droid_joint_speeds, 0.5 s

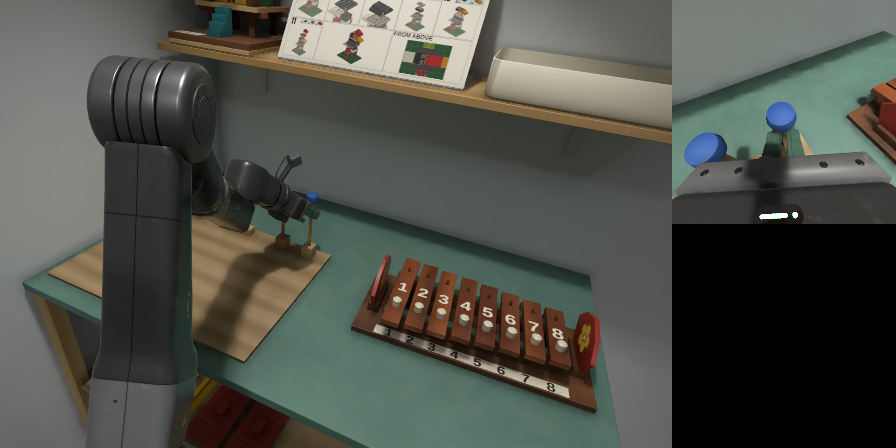R joints -20 33 96 -81 34 108, 683 93 130, 75 -32 -58, -39 -92 0, 7. Torso joints 264. Base. Camera -81 -255 606, 80 30 -51, 40 -91 9

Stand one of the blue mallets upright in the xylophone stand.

[-0.03, -0.08, -0.08, 0.23, 0.05, -0.25, 1.00, 0.000, 0.000, 0.000, 0.000]
